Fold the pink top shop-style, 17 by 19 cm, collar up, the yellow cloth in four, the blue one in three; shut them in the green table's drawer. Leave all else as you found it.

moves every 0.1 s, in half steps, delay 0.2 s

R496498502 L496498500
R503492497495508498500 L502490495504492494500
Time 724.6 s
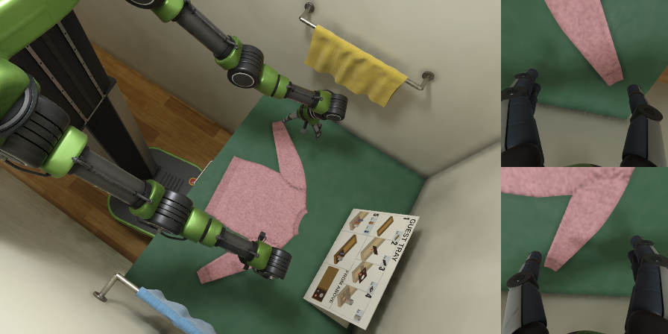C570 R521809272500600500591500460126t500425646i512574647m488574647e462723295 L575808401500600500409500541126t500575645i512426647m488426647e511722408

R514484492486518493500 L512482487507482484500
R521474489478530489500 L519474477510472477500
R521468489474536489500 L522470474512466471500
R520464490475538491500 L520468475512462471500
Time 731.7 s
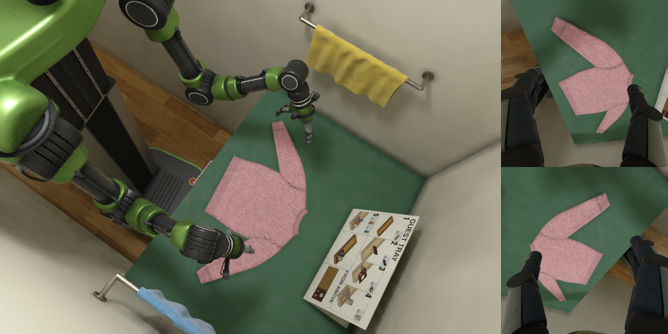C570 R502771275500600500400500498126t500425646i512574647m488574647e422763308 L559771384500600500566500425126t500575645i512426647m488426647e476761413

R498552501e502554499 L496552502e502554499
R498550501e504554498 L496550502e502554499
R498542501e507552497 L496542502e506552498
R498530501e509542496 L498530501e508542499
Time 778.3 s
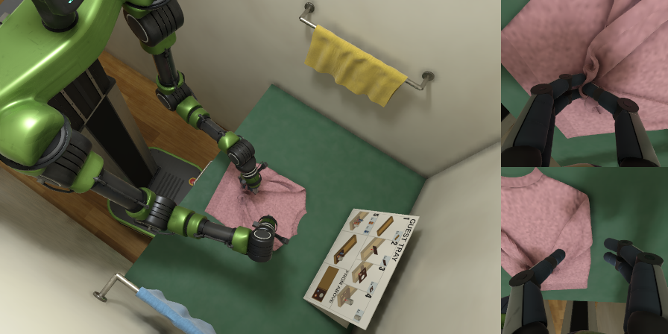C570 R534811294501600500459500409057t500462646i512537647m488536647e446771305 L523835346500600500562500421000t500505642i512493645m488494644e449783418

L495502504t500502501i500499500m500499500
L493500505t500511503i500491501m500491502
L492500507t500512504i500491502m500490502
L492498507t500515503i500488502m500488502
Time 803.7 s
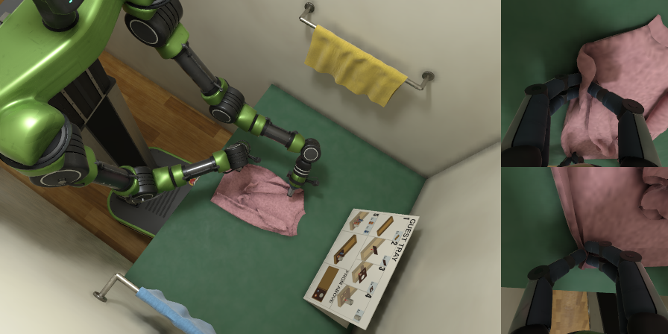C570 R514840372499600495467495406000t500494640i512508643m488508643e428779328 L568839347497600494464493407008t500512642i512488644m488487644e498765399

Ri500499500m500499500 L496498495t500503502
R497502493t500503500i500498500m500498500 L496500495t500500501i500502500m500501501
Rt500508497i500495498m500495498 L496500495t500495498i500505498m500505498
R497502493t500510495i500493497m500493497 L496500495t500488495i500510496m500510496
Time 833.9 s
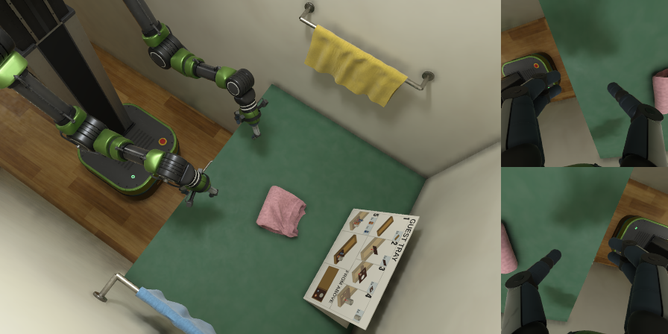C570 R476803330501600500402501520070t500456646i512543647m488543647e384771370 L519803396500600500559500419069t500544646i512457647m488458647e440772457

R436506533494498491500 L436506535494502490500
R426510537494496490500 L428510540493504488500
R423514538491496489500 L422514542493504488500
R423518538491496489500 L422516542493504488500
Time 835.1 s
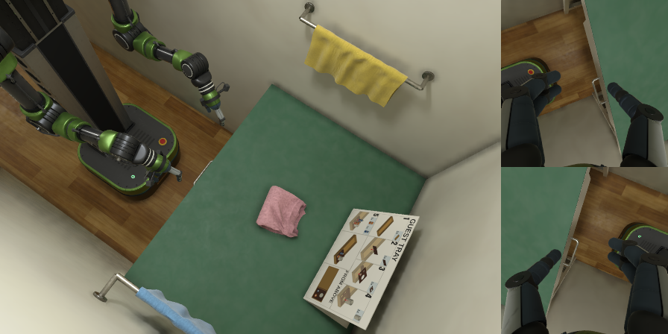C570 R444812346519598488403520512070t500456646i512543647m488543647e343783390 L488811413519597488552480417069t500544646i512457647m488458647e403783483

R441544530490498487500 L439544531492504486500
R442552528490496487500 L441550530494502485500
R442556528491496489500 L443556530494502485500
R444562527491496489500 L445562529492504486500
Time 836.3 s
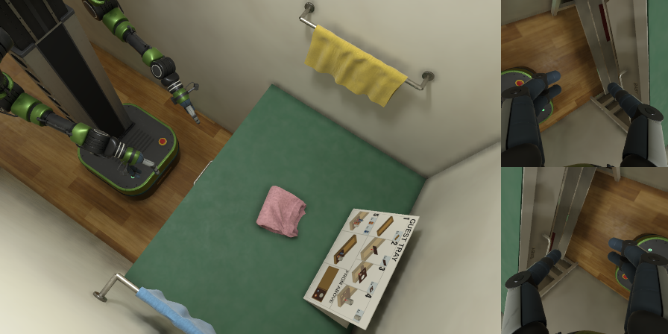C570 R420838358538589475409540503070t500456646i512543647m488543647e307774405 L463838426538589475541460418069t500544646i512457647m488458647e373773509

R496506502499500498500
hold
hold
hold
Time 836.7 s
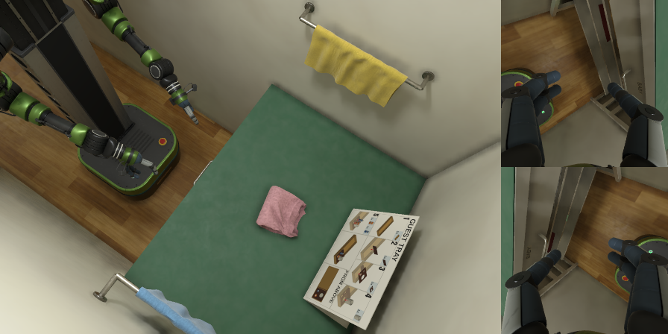C570 R419840359539588475409541503070t500456646i512543647m488543647e305773406 L462840426540588475540459418069t500544646i512457647m488458647e373773511

hold
hold
R502500499
L502500499
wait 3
L500502500
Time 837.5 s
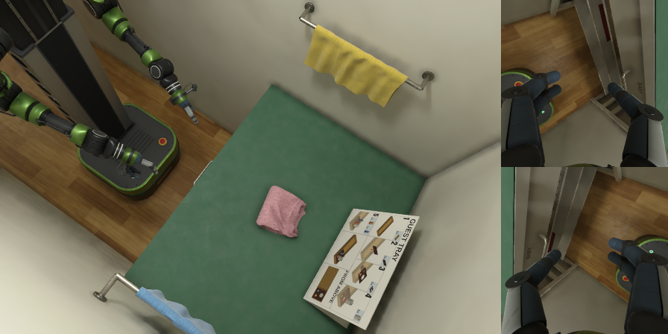C570 R419841359540588475409542503070t500456646i512543647m488543647e305773406 L462840426539588475540459418069t500544646i512457647m488458647e373773511

R501508502e500510500 L500510500e500508500
R501522502e500524500 L500524500e500524500
R500542500e502540499 L498542501e500540500
R500558500e503550501 L500558500e500550500
R500564500e504554500 L500564500e502554499
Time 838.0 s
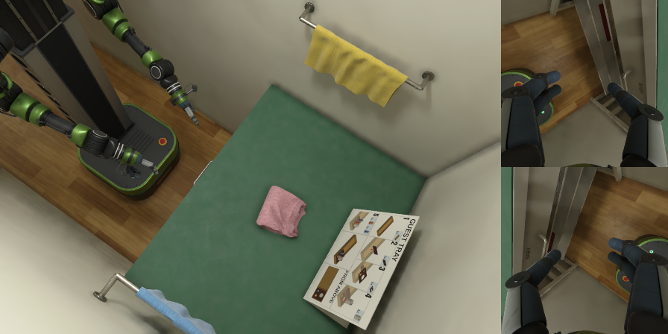C570 R419842359540588475409542503070t500456646i512543647m488543647e305775406 L462842426539588475540459418069t500544646i512457647m488458647e373774510

R500560500e502554499 L500558500e500554500
R500554500e500554500 L500554500e500554500
R500554500e500554500 L500552500e498554501
R500552500e500554500 L500552500e498554501
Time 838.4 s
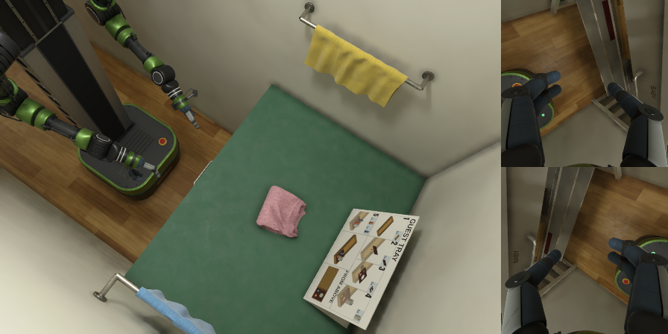C570 R419852359540588475409542503070t500456646i512543647m488543647e306783405 L462852426539588475540459418069t500544646i512457647m488458647e373783510

R498548501e499554503 L500548500e498552501
R498536501e497548503 L500536500e497548503
hold
R500506500
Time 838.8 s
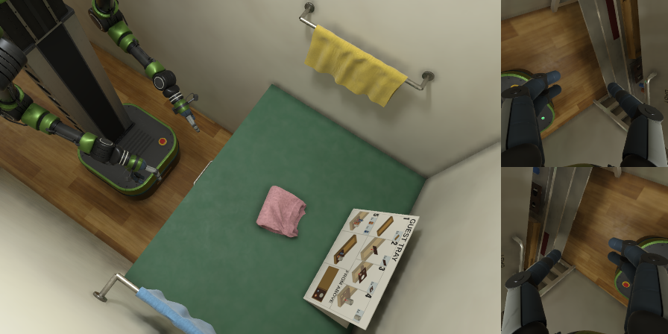C570 R419860359540588474409542503070t500456646i512543647m488543647e306792405 L462861426539588475540459418069t500544646i512457647m488458647e373791510

hold
hold
hold
R504502500t500502500i500497500m500498500
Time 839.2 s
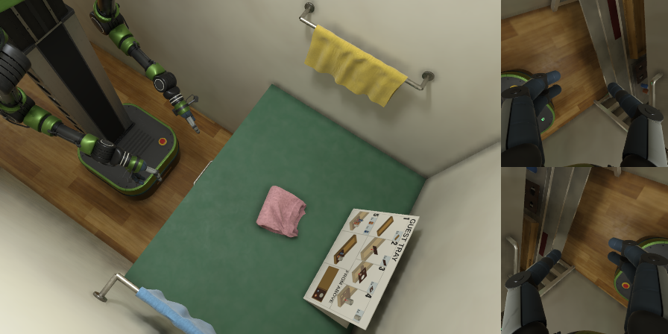C570 R419863359540588474409542503070t500456646i512543647m488543647e305796406 L462863426539588475540459418069t500544646i512457647m488458647e373795511

R511502500501500497500t500511500i500489500m500489500
R520502501500502494500t500512500i500488500m500488500
R531502502500502489500t500512500i500488500m500488500
R543504504498504486500t500508500m500492500
R554504504499504481500t500507498i500495499m500494499
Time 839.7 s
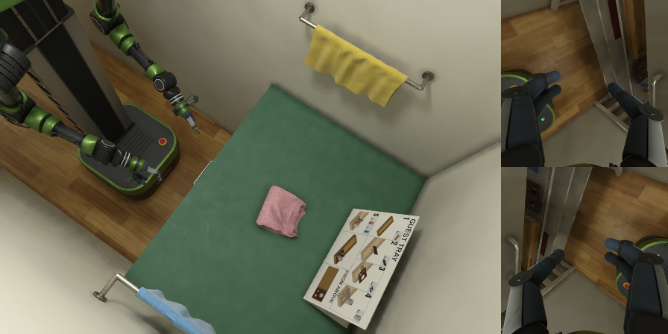C570 R421863359541588475410543503055t500464646i512535647m488535647e306796405 L462863426539588475540459418069t500544646i512457647m488458647e373795510

R561502506500504478500t500503500i500497500m500496500
R563502507502506478500t500505499i500496499m500496499
R562502509502506478500t500513497i500490498m500489498
R561500512502506478500t500501500i500499500m500498500
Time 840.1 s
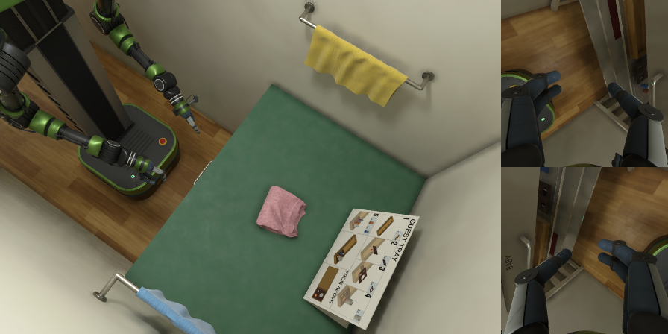C570 R429864359548583473414551505038t500472645i512528646m488527646e309798401 L462863426539588475540459418069t500544646i512457647m488458647e373795510

R562498514500506478500t500508498i500493499m500492499
R560498514502506478500t500495502i500502501m500503501
R559496517502506478500
R557494518502506478500i500503501
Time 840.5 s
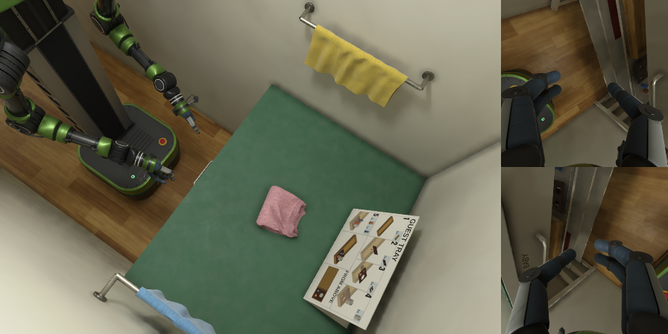C570 R439864361557577472422562508027t500479644i512523646m488521646e315801396 L462863426539588475540459418069t500544646i512457647m488458647e373795510

R554494521502508478500
R551494520502508478500
R548494522502508480500
R547492524502508480500
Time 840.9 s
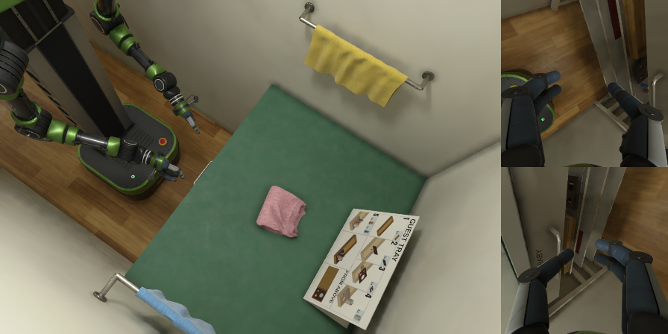C570 R449863363566569470430571511031t500475645i512524646m488523646e322803392 L462863426539588475540459418069t500544646i512457647m488458647e373795510

R545490525502508480500
R543490526502508480500
R539490527502508480500
R537490526503506481500
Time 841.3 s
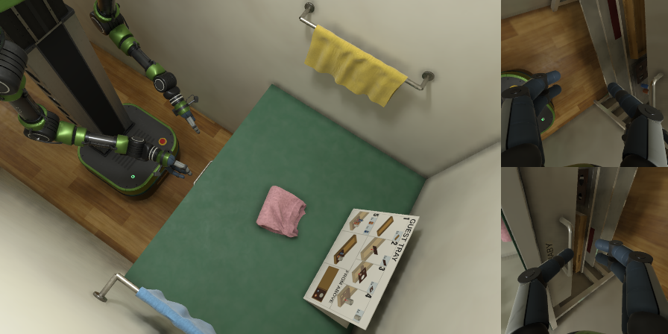C570 R458862367572561467440579515032t500475645i512524646m488523646e329804390 L462863426539588475540459418069t500544646i512457647m488458647e373795510

R531490524502506484500
R524492521503506486500
R517494515503504490500
R511496511501502493500
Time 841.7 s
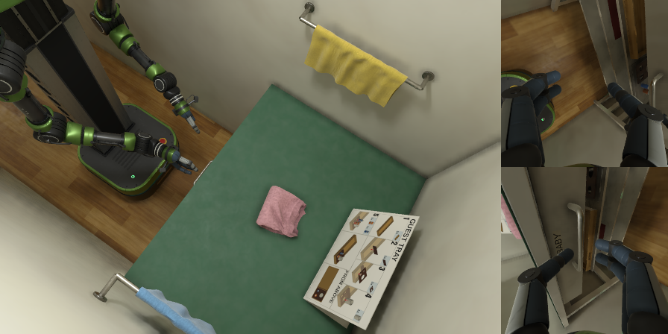C570 R464860371577554465450584519032t500475645i512524646m488524646e336805389 L462863426539588475540459418069t500544646i512457647m488458647e373795510

hold
hold
hold
hold
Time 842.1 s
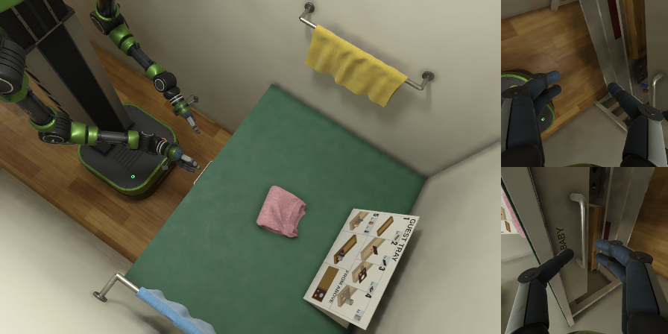C570 R466859373579550464454586521032t500475645i512524646m488524646e339805389 L462863426539588475540459418069t500544646i512457647m488458647e373795510

R502500499
R504500498
R509504496500502500500
R512508493
R518512491500504500500
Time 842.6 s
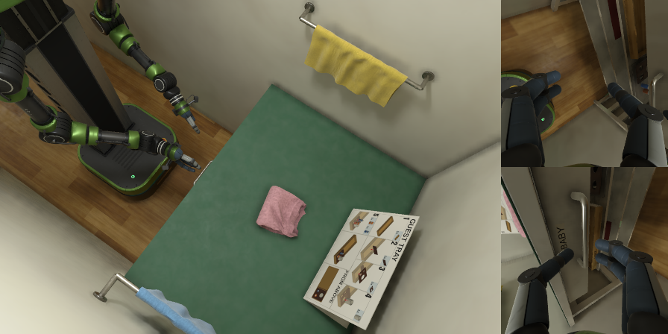C570 R467859373579550464454587521032t500475645i512524646m488524646e340805389 L462863426539588475540459418069t500544646i512457647m488458647e373795510

R521514489
R525514488500504500500
R524514486500504500500
R523512488
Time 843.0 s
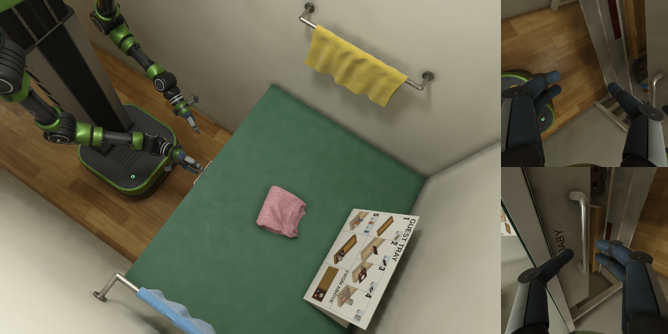C570 R470861371578550463455587521032t500475645i512524646m488524646e344805390 L462863426539588475540459418069t500544646i512457647m488458647e373795510

R518512491500502500500
R515508494500502500500
R509506494t500502500i500498500m500498500
R506502498t500505499i500497500m500497500
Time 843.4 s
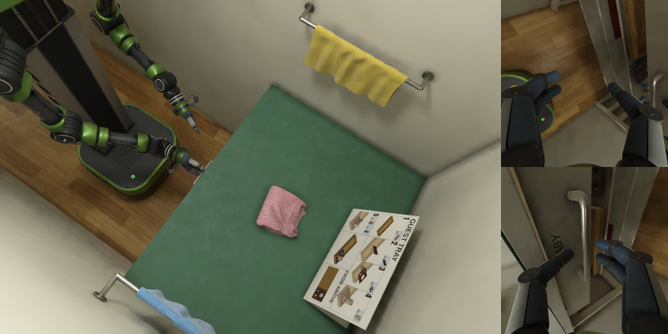C570 R474863369578550462455587522032t500475645i512524646m488524646e350805390 L462863426539588475540459418069t500544646i512457647m488458647e373795510

R504502498t500503500
Rt500503500
R501500497t500509497i500493498m500492498
R501500497t500504500i500496500m500495500
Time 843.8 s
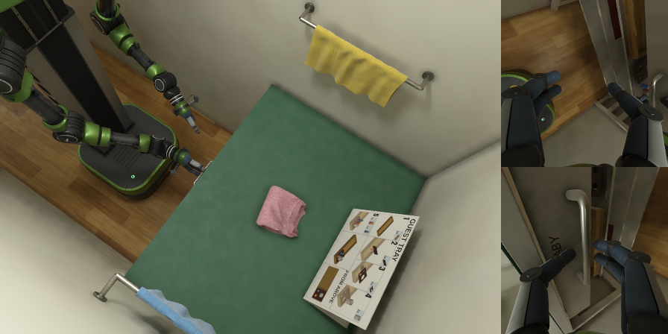C570 R475864369577550461455587522026t500479645i512521646m488521646e352805390 L462863426539588475540459418069t500544646i512457647m488458647e373795510

R501500497t500503501i500496501
R502500499t500501502i500498501m500497501
R502500499t500502501i500496501
Rt500505498i500496499m500496499
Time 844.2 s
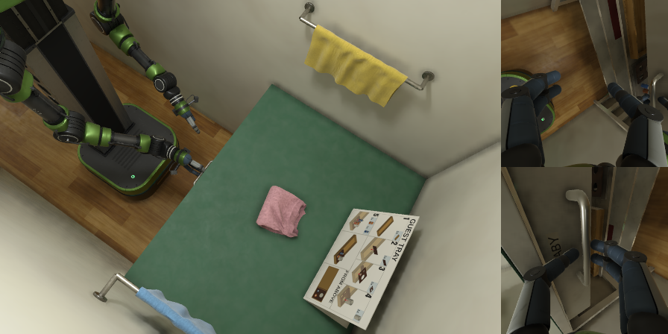C570 R476864369577550461455587522016t500483645i512517646m488516646e353805390 L462863426539588475540459418069t500544646i512457647m488458647e373795510

Rt500501500i500498500m500499500
Ri500499500
Rt500501500i500499500m500499500
Rt500509497i500493498m500493498
Rt500503499i500498499m500498499
Rt500509496i500493497m500493497
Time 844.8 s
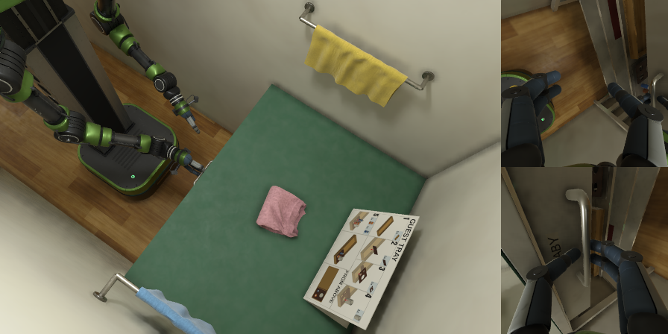C570 R476865368577550461455587522011t500486645i512513647m488513646e353805390 L462863426539588475540459418069t500544646i512457647m488458647e373795510

Rt500499500i500500501m500500501
Rt500505498i500496499m500496499
Rt500512494i500490496m500490496
Rt500519489i500485492m500484492
Rt500517491
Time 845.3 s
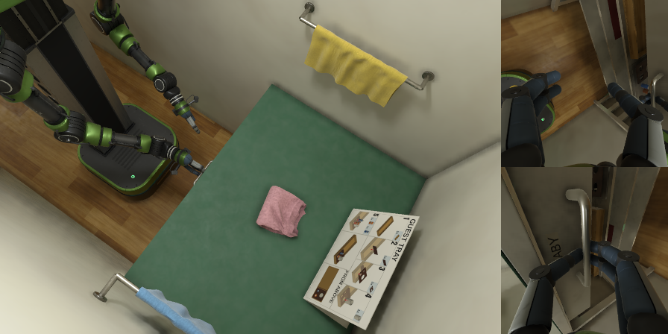C570 R476865368577550461455587522000t500492643i512509645m488509645e353805390 L463863426539588475540459418069t500544646i512457647m488458647e373795510

Ri500488494
Ri500489495m500488494
R493498503i500488495
Rm500487494
Rt500514492
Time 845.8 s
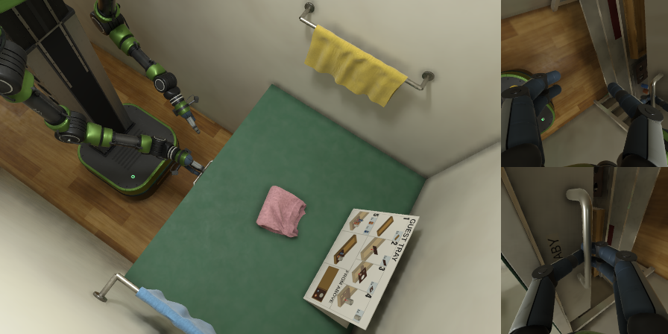C570 R477865368577550461455587522000t500497641i512504643m488505644e354805390 L463863426539589475541459418069t500544646i512457647m488458647e373795511

hold
Rt500515492i500488494
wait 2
R493498503m500487494
R490498506
R486498508
R480498510t500516491i500487494
R476498514m500486493
R469498519
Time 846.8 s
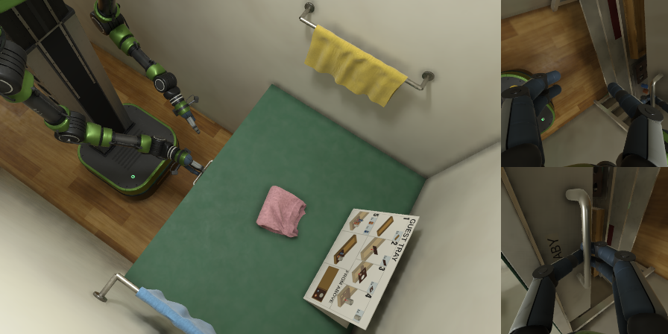C570 R476865368577550461455587522000t500497642i512503644m488504644e353805390 L463863426539589475541459418069t500544646i512457647m488458647e373795511

R463498521
R460498525
R459498526i500487493
R457498526
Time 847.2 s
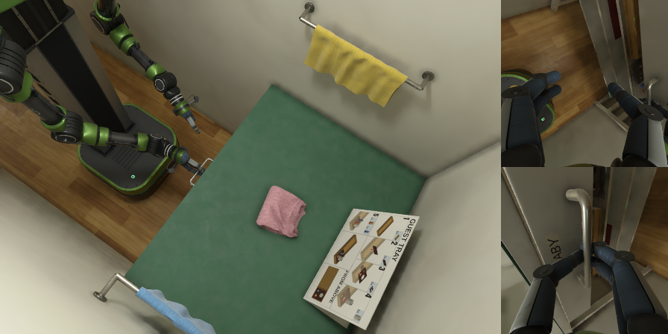C570 R472865371577550461455587522000t500498642i512503644m488504644e350805390 L462863426539588475540459418069t500544646i512457647m488458647e373795511

R453498528
R451498529
R451498529
R451498529
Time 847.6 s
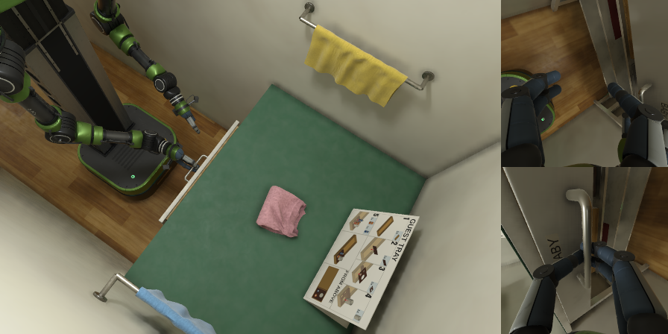C570 R466865375577550461455587522000t500498642i512503644m488504644e344805390 L463863426539589475541459418069t500544646i512457647m488458647e373795511

R451498529
R451498529
R451498529m500486493
R451498529
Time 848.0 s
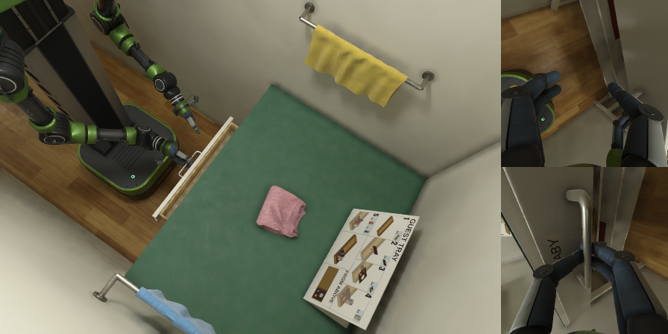C570 R459865380577550461455587522000t500498642i512503644m488504644e339805389 L463863426539589475541459418069t500544646i512457647m488458647e373795510

R451498529
R452498526
R454498525
R456498524
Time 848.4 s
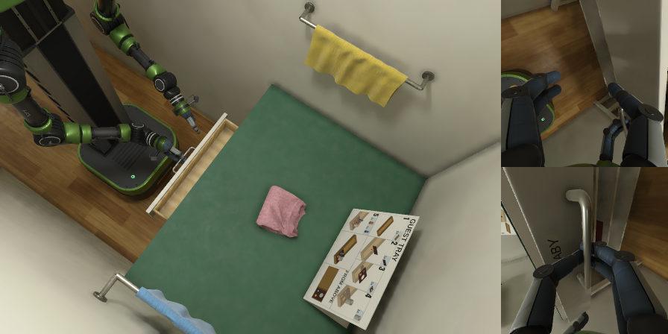C570 R452865384577550461455587523000t500498642i512503644m488504644e334805387 L463863426539589475541459418069t500544646i512457647m488458647e373795510

R459498521
R464498519
R469498515
R475498512t500516491
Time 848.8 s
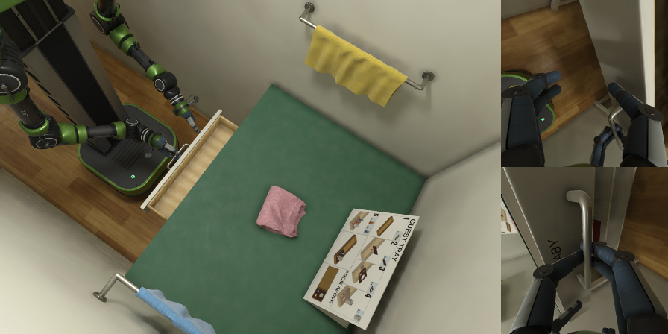C570 R446865388577550461455587523000t500498642i512503644m488503644e330804384 L463863426539588475541459418069t500544646i512457647m488458647e373795510

R480498508
R483498507 Lt500502500
Rt500517490i500487493
Lt500504500
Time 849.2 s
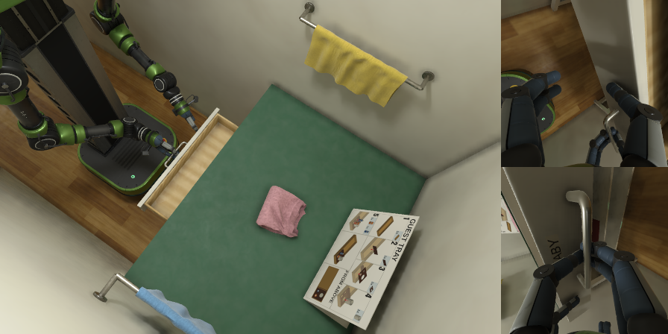C570 R444865390577550461455587523000t500498642i512503644m488503645e329804383 L462863426539589475540459418067t500541646i512457647m488458647e373795511

Lt500505500
Lt500506500
Lt500507500
Lt500508500
L501496502t500508500
L499490503t500509500
L493480505t500509500
L486466508501498502500t500509500
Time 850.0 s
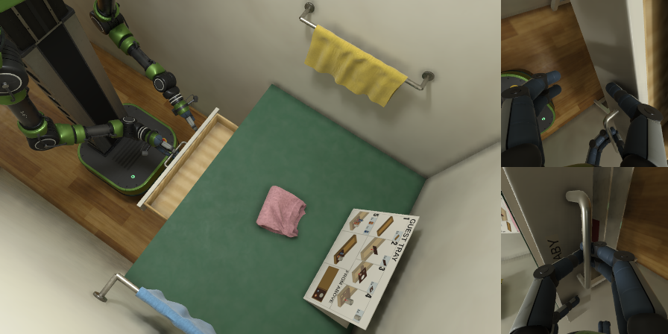C570 R443865390577550461455587523000t500498642i512503644m488503645e329804382 L462863426539588475540459418067t500541645i512457647m488458647e373795511

L481450512502498504500
L477438514504498505500
L481428512505500507500t500502500
L490422508506500509500t500496500
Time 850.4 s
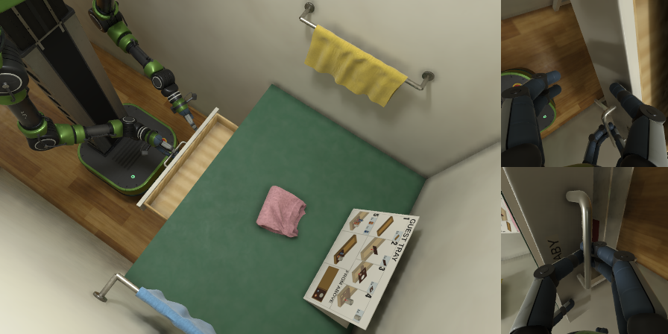C570 R443865390577550461455587523000t500498642i512503644m488503645e329804382 L460859428538589476541460418074t500548645i512457647m488458647e371794513

L502416506506500509500t500494500
L511414500506500509500
L518412497506500509500
L524412495506500509500
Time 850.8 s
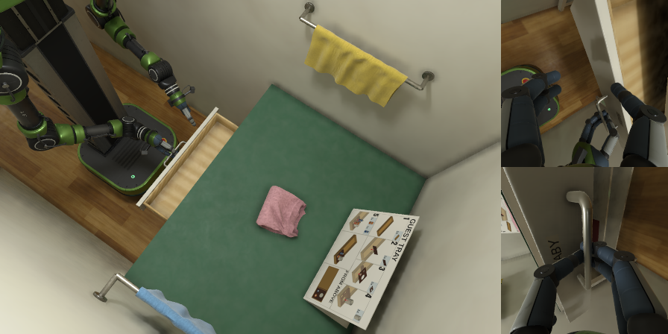C570 R443865390577550461455587522000t500499642i512503644m488503645e329804382 L458847429535591478543464417073t500547645i512457647m488458647e369792515

L529414491506500509500
L532418489506500509500
L535424486506498509500
L537430485506498509500
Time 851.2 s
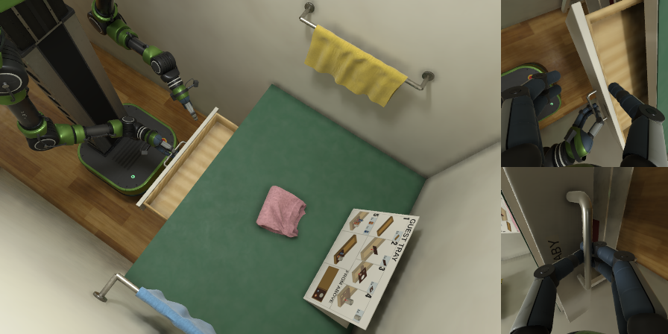C570 R443865390577550461455587522000t500499642i512503644m488503645e329804382 L461834429531593481544468416070t500545645i512457647m488458647e372795509

L541434483504496509500
L547438479504496509500
L555442476504496509500
L560446471506496509500
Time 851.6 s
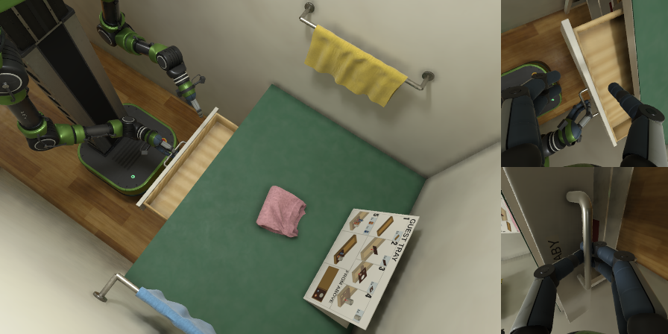C570 R443865390577550461455587523000t500499642i512503644m488503645e329804382 L468821426525595484547474416070t500545645i512457647m488458647e381801499

L560452471504496509500
L554460474503496507500
L544470480502496506500
L531478485
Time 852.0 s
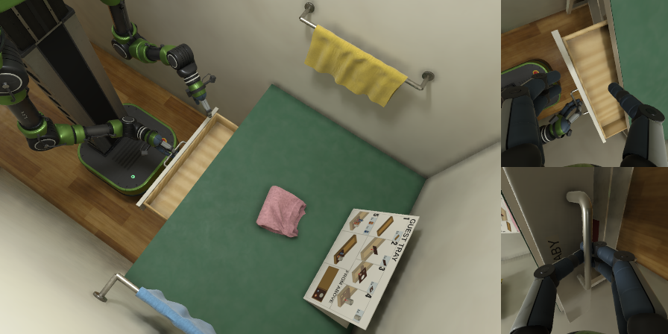C570 R443865390577550461455587523000t500499642i512503644m488503645e329804382 L476813422521597487550478416070t500545645i512457647m488458647e397805487

L518488491501498502500
L509492494
hold
hold
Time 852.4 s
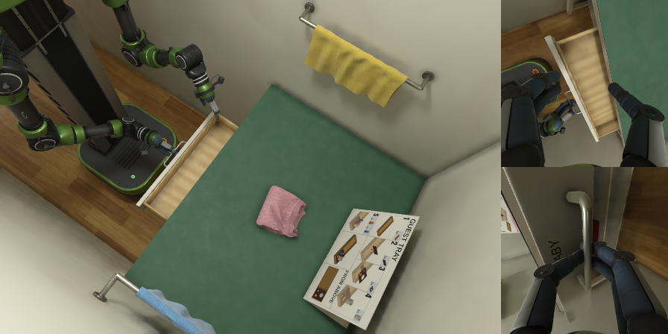C570 R443865390577550461455587523000t500499642i512503644m488503645e329804382 L484808418518598488552481417070t500545645i512457647m488458647e406805480

hold
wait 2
L496500502
L494500502
hold
